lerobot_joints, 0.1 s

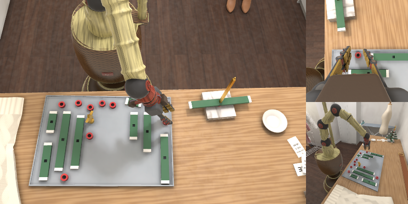R joints -18 7 34 93 38 43 -100, 541 289 79, 0 44 -90, 100 1 0, 43. Torso joints 147. Base. Camera 955 174 1080, -43 5 -90, 3 100 4
{"j1.pos": -18.0, "j2.pos": 7.2, "j3.pos": 34.5, "j4.pos": 92.7, "j5.pos": 37.9, "j6.pos": 43.3, "j7.pos": -99.9, "grip.pos": 33, "t1.pos": 147.2, "forward.pos": 0.0, "left.pos": 0.0, "turn_left.pos": 0.0}

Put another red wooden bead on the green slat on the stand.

{"j1.pos": -17.5, "j2.pos": 7.4, "j3.pos": 34.5, "j4.pos": 92.6, "j5.pos": 37.2, "j6.pos": 43.4, "j7.pos": -99.9, "grip.pos": 33, "t1.pos": 147.2, "forward.pos": 0.0, "left.pos": 0.0, "turn_left.pos": 0.0}
